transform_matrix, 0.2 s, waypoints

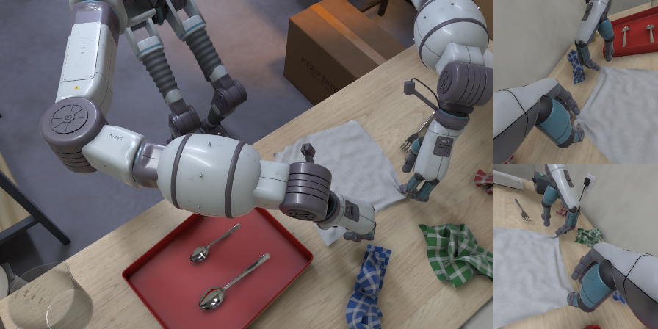R 895 -103 905, -14 1 -99, 70 71 -9, 30, tips 21 32 153, 30 83 155, 6 83 155. L 898 111 905, -14 0 -99, -72 69 10, 31, tips 22 -32 153, 30 -83 155, 6 -83 155. Base. Camera 1067 -472 1790, -41 29 -87, 58 81 0
right matrix: -0.704 0.697 -0.138 0.895 0.703 0.711 0.006 -0.103 0.102 -0.093 -0.990 0.905; gripper: 0.030; thumb: 0.021 0.032 0.153; index: 0.030 0.083 0.155; middle: 0.006 0.083 0.155
left matrix: -0.683 -0.717 -0.138 0.898 -0.724 0.690 -0.004 0.111 0.098 0.097 -0.990 0.905; gripper: 0.031; thumb: 0.022 -0.032 0.153; index: 0.030 -0.083 0.155; middle: 0.006 -0.083 0.155
base: 0.000 0.000 0.000

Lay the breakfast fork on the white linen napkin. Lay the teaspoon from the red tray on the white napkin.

right matrix: -0.691 0.709 -0.138 0.893 0.715 0.699 0.008 -0.109 0.102 -0.093 -0.990 0.918; thumb: 0.022 0.032 0.153; middle: 0.006 0.084 0.154
left matrix: -0.671 -0.730 -0.133 0.897 -0.736 0.677 0.001 0.115 0.089 0.099 -0.991 0.917; gripper: 0.030; thumb: 0.021 -0.032 0.153; middle: 0.006 -0.084 0.154
